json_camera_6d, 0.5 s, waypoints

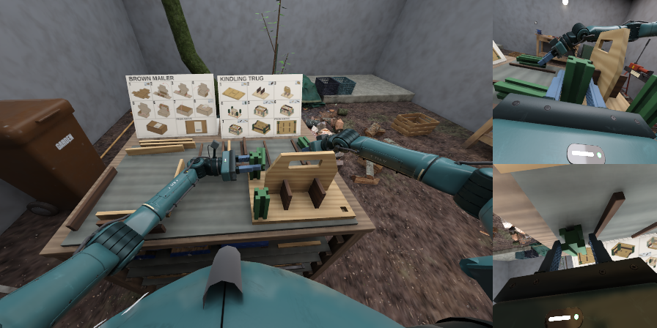R 286 -63 731, -16 5 99, -98 14 -16, 52. L 36 -5 578, 100 -9 0, 6 69 -73, 38. Base. Head -6 43. Camera 491, 0 -73 -68
{"right": {"position": [0.286, -0.063, 0.731], "rotation": [0.150, 0.988, -0.028, -0.976, 0.143, -0.164], "gripper": 0.052}, "left": {"position": [0.036, -0.005, 0.578], "rotation": [-0.068, -0.722, -0.688, 0.062, 0.685, -0.725], "gripper": 0.038}, "base": [0.000, 0.000, 0.000], "head": [-0.097, 0.750]}

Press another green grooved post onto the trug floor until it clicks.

{"right": {"position": [0.287, -0.062, 0.733], "rotation": [0.144, 0.989, -0.036, -0.978, 0.137, -0.160], "gripper": 0.012}, "left": {"position": [0.036, 0.007, 0.589], "rotation": [-0.047, -0.731, -0.680, 0.071, 0.677, -0.733], "gripper": 0.028}, "base": [0.000, 0.000, 0.000], "head": [-0.096, 0.750]}
